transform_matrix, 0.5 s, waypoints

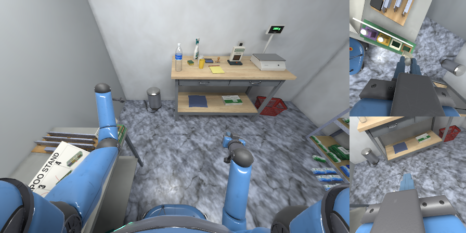R 495 -305 1029, 83 -18 -53, -21 -98 0, 0. L 652 451 1023, 8 26 -96, 97 21 13, 18. Base. Camera 110 0 1601, 68 1 -74, 1 -100 0
right matrix: 0.514 -0.213 0.831 0.495 -0.114 -0.977 -0.179 -0.305 0.850 -0.003 -0.527 1.029; gripper: 0.000
left matrix: -0.236 0.969 0.077 0.652 0.944 0.209 0.256 0.451 0.232 0.133 -0.964 1.023; gripper: 0.018
base: 0.000 0.000 0.000

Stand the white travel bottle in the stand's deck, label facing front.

right matrix: 0.514 -0.212 0.831 0.495 -0.114 -0.977 -0.179 -0.305 0.850 -0.003 -0.527 1.030
left matrix: -0.259 0.964 -0.064 0.613 0.935 0.267 0.236 0.466 0.244 0.001 -0.970 0.954; gripper: 0.014
